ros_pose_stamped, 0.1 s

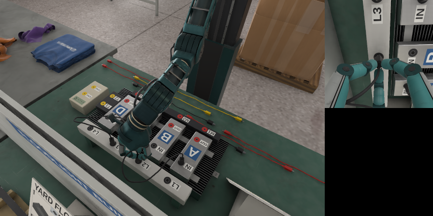R 651 72 173, 0 1 -100, -85 52 0, 9, tips 0 -12 152, 12 7 152, -11 6 153. Base. Camera 890 317 769, -56 -37 -74, -57 82 3
pose: {position: {x: 0.6508, y: 0.0722, z: 0.1735}, orientation: {x: -0.490, y: 0.872, z: 0.003, w: 0.002}}
gripper: {position: 0.0094}
thumb: {thumb_x: 0.0000, thumb_y: -0.0124, thumb_z: 0.1525}
index: {index_x: 0.0123, index_y: 0.0071, index_z: 0.1523}
middle: {middle_x: -0.0106, middle_y: 0.0061, middle_z: 0.1530}
base: {forward: 0.0000, left: 0.0000, turn_left: 0.000}

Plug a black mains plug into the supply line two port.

pose: {position: {x: 0.6508, y: 0.0722, z: 0.1733}, orientation: {x: -0.490, y: 0.872, z: 0.003, w: 0.001}}
gripper: {position: 0.0003}
thumb: {thumb_x: 0.0000, thumb_y: -0.0074, thumb_z: 0.1525}
index: {index_x: 0.0083, index_y: 0.0051, index_z: 0.1523}
middle: {middle_x: -0.0056, middle_y: 0.0031, middle_z: 0.1520}
